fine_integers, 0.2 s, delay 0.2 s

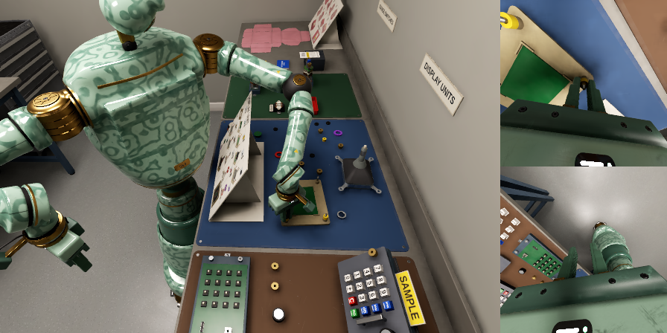R 340 -372 252, 0 0 -100, -95 -31 0, 25. L 481 165 37, 0 0 -100, -20 -98 0, 14. Base. Camera 841 -263 848, -55 44 -71, 67 74 -5
33954,-37154,25199,25443,-18426,2,2510,48101,16545,3728,-31218,3188,-72,1437,0,0,0

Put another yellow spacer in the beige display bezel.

33987,-37155,25189,25455,-18427,25,2510,48126,16532,3685,-31219,3188,-71,2537,-3,3,-1
